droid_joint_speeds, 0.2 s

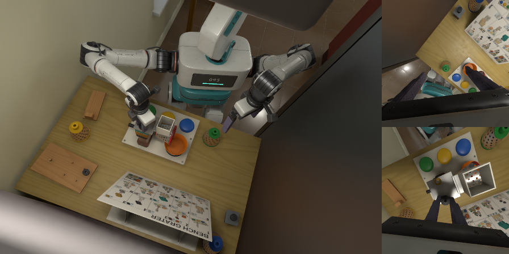R joints 146 61 -117 108 -59 105 97, 364 -314 206, 0 0 -100, 78 62 0, 29. L joints 151 8 -117 63 -30 107 -101, 401 60 359, 0 0 -100, 50 -87 0, 128. Torso joints 329. Base. Camera 790 -242 1171, -40 13 -91, 2 99 13

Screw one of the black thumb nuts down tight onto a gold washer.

[0.27, -0.07, -0.36, 0.00, 0.09, -0.13, 1.87, 0.84, 0.00, 0.00, 0.00, 0.01, 0.00, -0.01, 0.00, 0.00, 0.002, 0.000, 0.000, 0.00]
